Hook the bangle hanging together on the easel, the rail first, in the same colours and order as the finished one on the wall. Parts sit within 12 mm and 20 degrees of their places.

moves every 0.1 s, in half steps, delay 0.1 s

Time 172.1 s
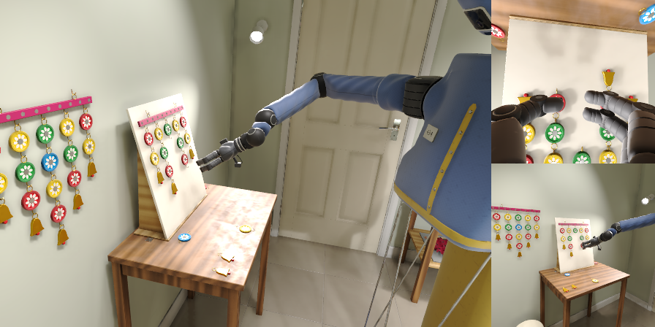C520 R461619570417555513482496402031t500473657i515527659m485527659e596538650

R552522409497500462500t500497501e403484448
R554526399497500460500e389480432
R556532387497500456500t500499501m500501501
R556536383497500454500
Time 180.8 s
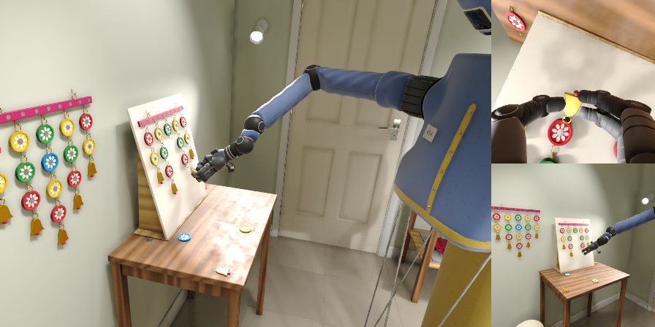C520 R452634583421558519493522403020t500477659i515516660m485521661e585529645

R488500500
R492500500
R494502498500500504500
R494504498502500508500
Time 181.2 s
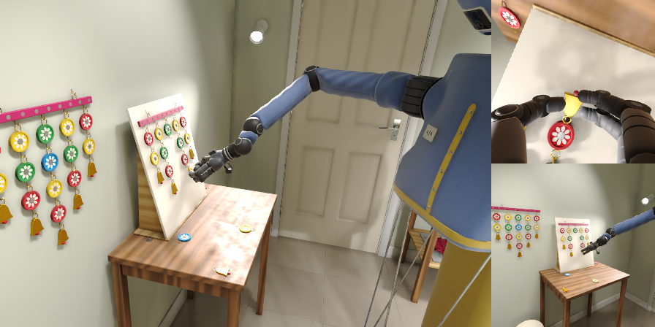C520 R450635584420557519492520402020t500477659i515516660m485521661e584530645

R494506500502500514500
R496506500504498520500
R498508500506498524500m500490495e506544502
R498506498504500524500t500508496e504554500
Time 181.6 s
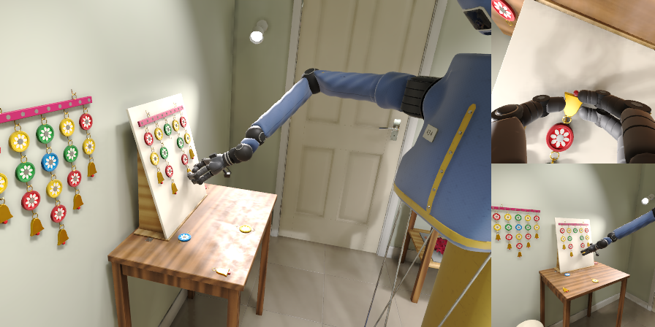C520 R448636584414548520490522403020t500477659i515516660m485521661e584533645

R500508500504500520500t500509495i500496498m500489494
R502504500504500516500t500510495e496532494
hold
R502500498
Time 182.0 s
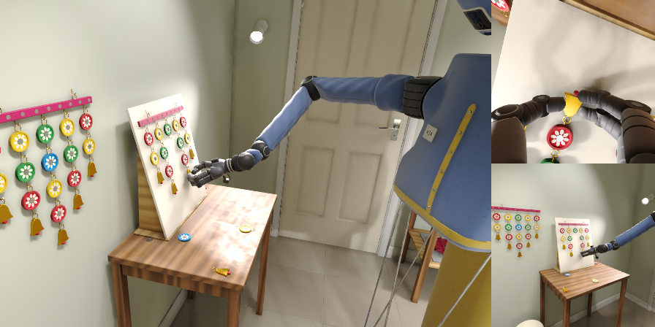C520 R447638584409537521487524404020t500477659i515516660m485521661e584541644

R500496498500500504500t500508496i500497499
Rt500507496i500498499m500491495
hold
Rt500505497m500493496
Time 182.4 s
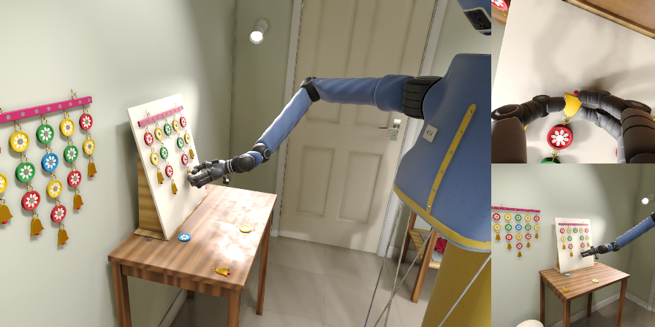C520 R447638584409535521487523404020t500477659i515516660m485521661e584543644

R504498498t500502499i500499500m500497499
Rt500499500i500501500m500501500
R504498498t500498500i500503500m500502500
R506496496t500496500i500504500m500504500
R514494494t500495500i500508500m500505500
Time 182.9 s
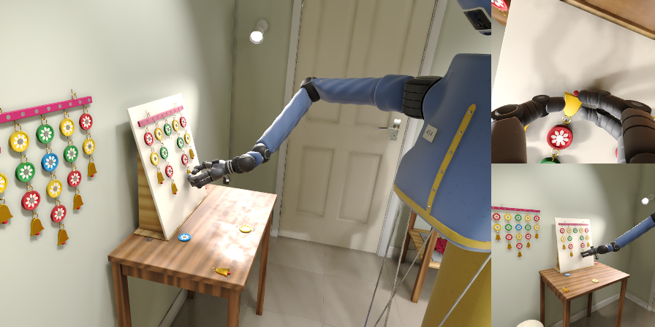C520 R447638584409535521487523404021t500476659i515517660m485522661e584543644

R524490492500500498500t500498499i500506500m500502499
R534486485498500496500t500492501i500513500m500509499
R538484475496500494500t500492501i500511500m500509499
R529484463494500488500
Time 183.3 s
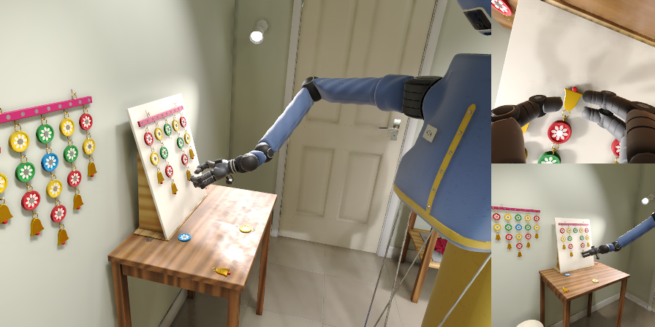C520 R452637582409537521487523404033t500471659i515526660m485527660e587543645

R521484452490500482500t500497500
R515486446488500478500t500499499m500501500e490482496
R511486444488502476500t500500499e470476485
R507486444488502474500e453466473
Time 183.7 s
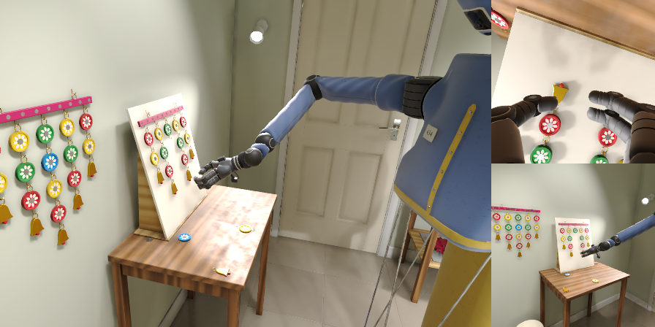C520 R457635573414547518489517402048t500464659i515534660m485534660e587540646

R503488444488502474500e439456467
R501488442487502472500e435458457
R499488424485504466500e417466446
R494488406483504460500e407466428
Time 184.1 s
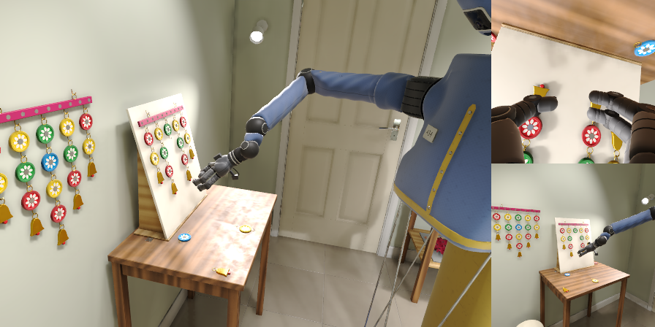C520 R457634561423563513491510401048t500464659i515534660m485534660e576532640

R488490390481506454500
R484492380479508450500
R482496372479508446500e392480388
R477500368479508446500e394488378
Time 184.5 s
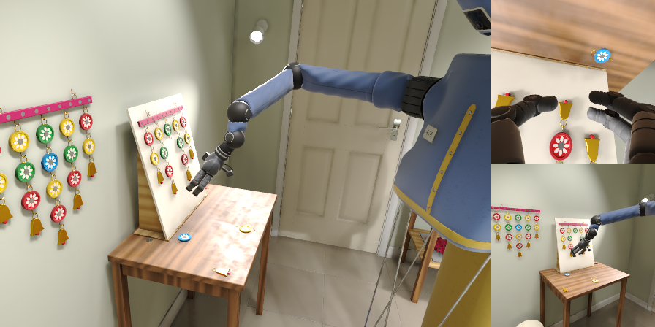C520 R455633536450586503488496401048t500464659i515534660m485534660e550525617

R474504370479508448500e406498378
R476514380481506450500e414500374
R478520400485506458500e428506381
R481520422487504468500
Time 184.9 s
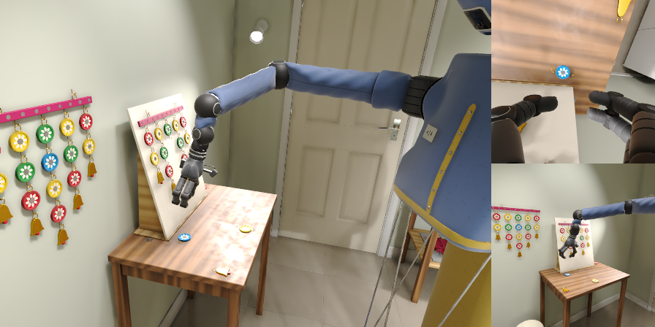C520 R451636513480598493480489403048t500464659i515534660m485534660e536524598

R491526446492504478500
R493524464496502490500
R498522478
R500516490
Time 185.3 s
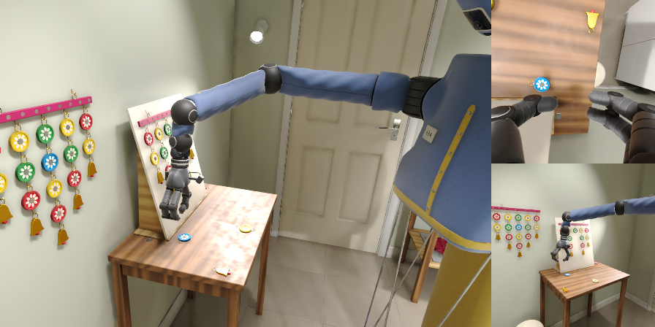C520 R448642500497599486475486404048t500464659i515534660m485534660e527528582

R502508496
R502504498
hold
hold
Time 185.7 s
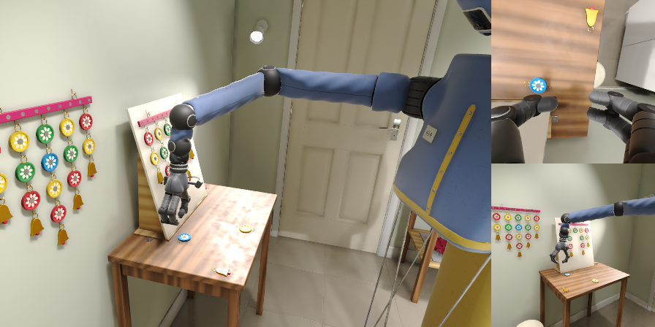C520 R447645499497599486475486404048t500464659i515534660m485534660e527530581

hold
Rt500498502i500502502m500502502
Rt500487512i500514512m500514512
Rt500470519i500535519m500535519
Rt500454515i500542515m500542515
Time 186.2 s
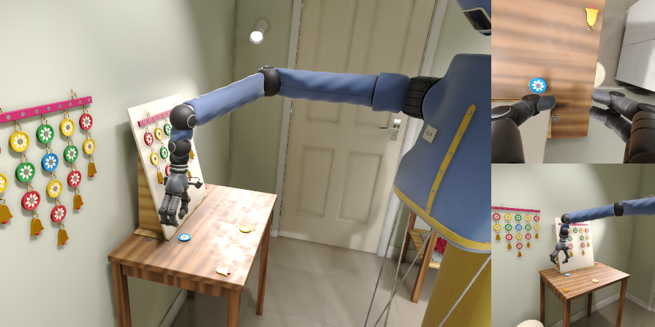C520 R447645499497599486475486404065t500456667i515543668m485543668e527530581

Rt500458505i500535506m500535506
Rt500474499i500519501
Ri500511499m500511499
Ri500507499m500507499
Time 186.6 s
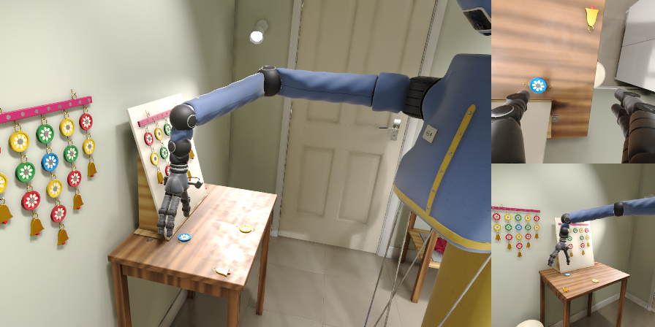C520 R447645499497599486475486404153t500409677i515585679m485585679e527530581

Ri500504499
R502502498
R498512498
R494528498
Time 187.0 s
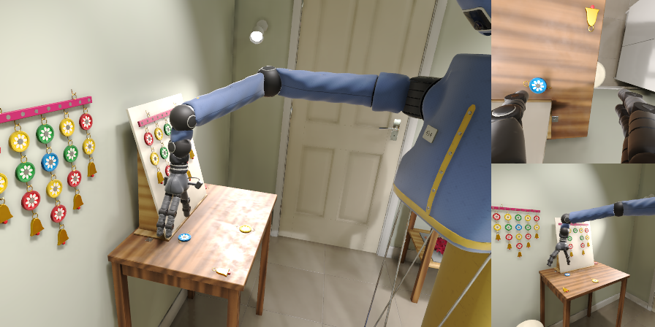C520 R447646499497599486476486404153t500408677i515590678m485591678e527530581

R492546500
R492558500
R496564500e496536482
R498554498
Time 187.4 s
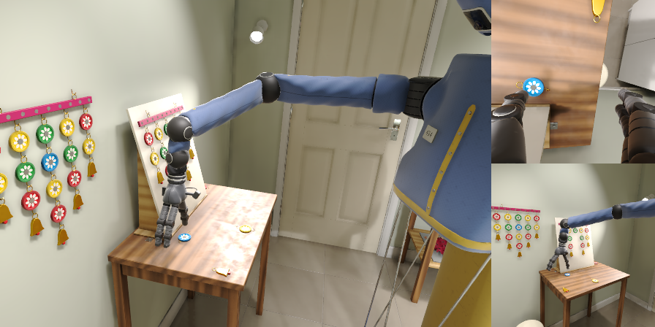C520 R445658499497599486475486404153t500408677i515590678m485591678e525537577

R502540498
R504524500
R504512500
R502506500
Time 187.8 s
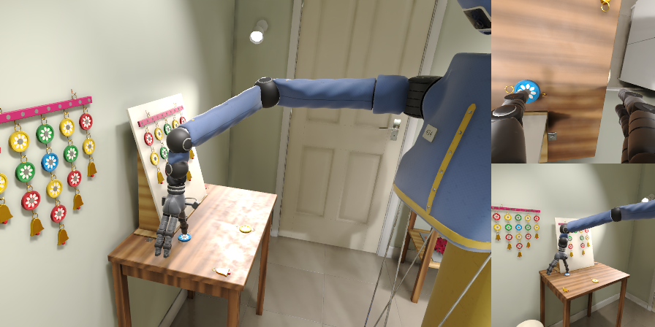C520 R445665499497599486475486404153t500408677i515590678m485591678e525540576

R502502498
hold
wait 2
R502498498
R504502498
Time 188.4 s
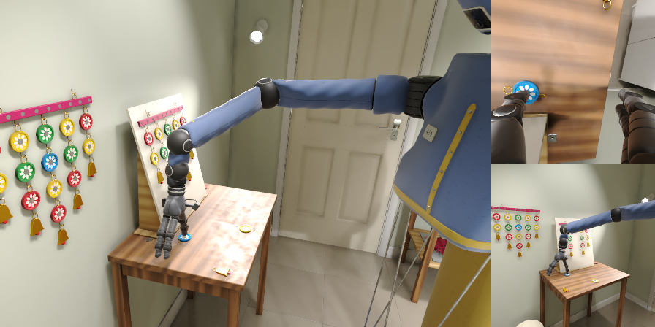C520 R445666499497599486475486404153t500408677i515590678m485591678e525541576

R504504498
R504504500
R502506500
R502506498
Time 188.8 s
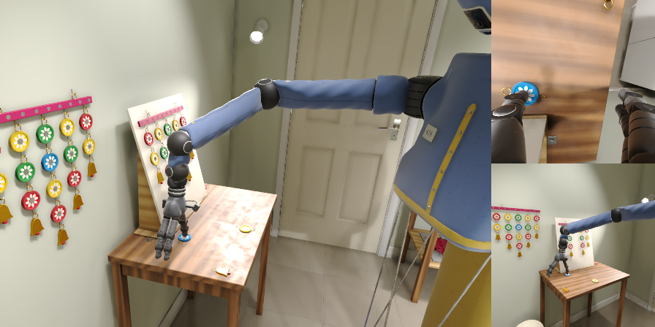C520 R445667499497599486475486404153t500408677i515590678m485591678e525542576

R502496498
hold
hold
hold
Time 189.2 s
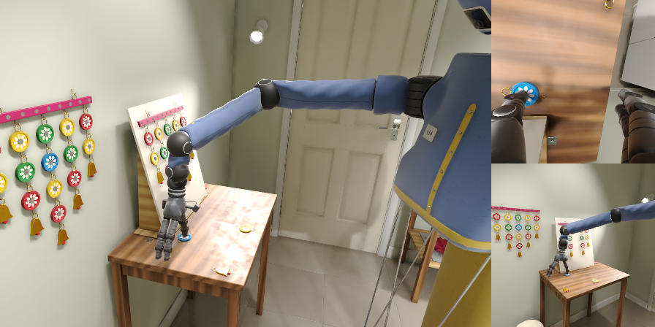C520 R445668499497599487476487404153t500408677i515590678m485591678e525542575

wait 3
R502498498
hold
hold
R502498498
Rt500501500
R504500498
R508500496
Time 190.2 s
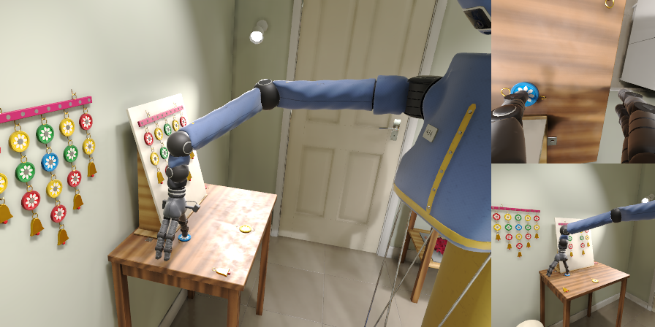C520 R445668499497599487475486404153t500408676i515590678m485591678e525543576

R512498496
R518498494
R522498494
R522500494
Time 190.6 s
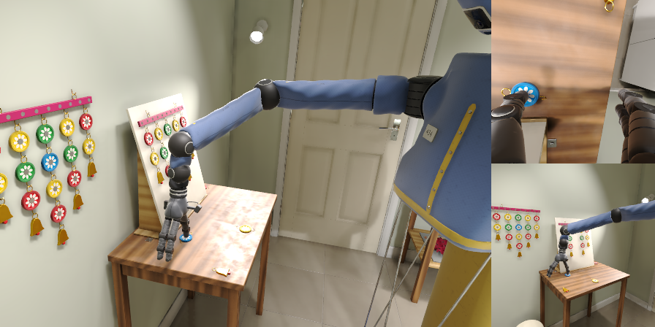C520 R447668498497599487476487404153t500408676i515590678m485591678e526543576

R522500494
R522500494t500501501
R522498494
R522500492
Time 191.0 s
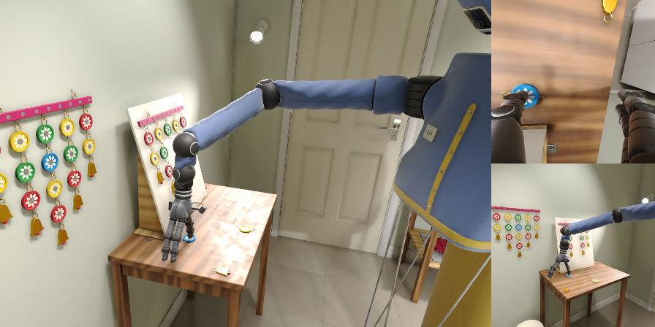C520 R452668497496599487476487404153t500407676i515590678m485591678e527543579

R520500494
R516500496
hold
hold
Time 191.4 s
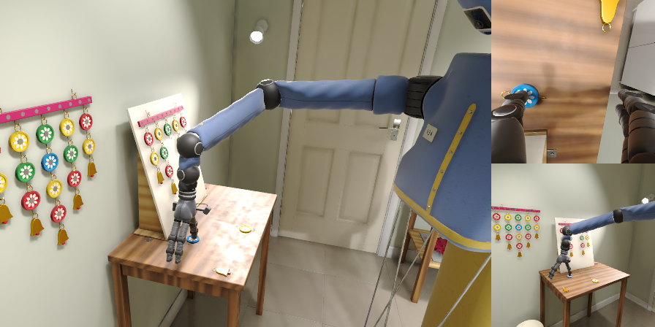C520 R455668496496599487476487404153t500408677i515590678m485591678e527543580

hold
R502496498
R502488498
R502474498t500502500
R500450500t500501500
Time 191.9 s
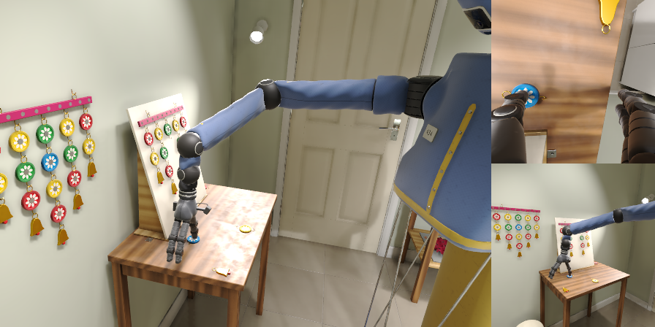C520 R455667496497599487476487404153t500408677i515590678m485591678e527543580

R496428500t500499499
R484422502e494460496
R476428506t500499500
R474444506
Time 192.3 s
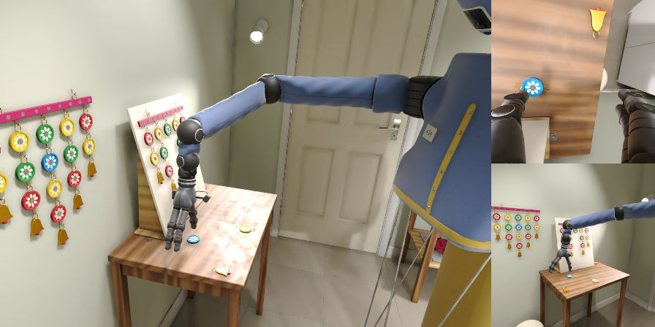C520 R453655497496599486476486404153t500408676i515590678m485591678e528536583

R478462506
R486478502
R492486500
R496492498
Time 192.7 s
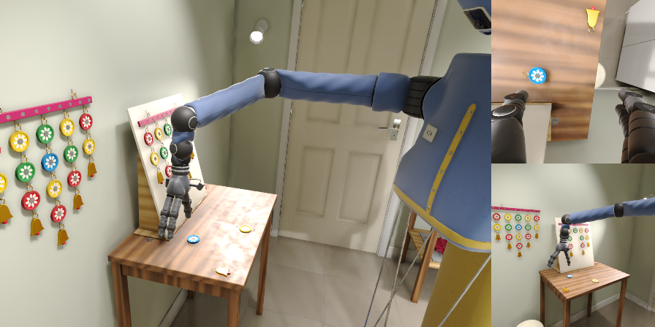C520 R448646499497599486476486404153t500408677i515590678m485591678e527531581

R500494498
hold
R502496500
hold
hold
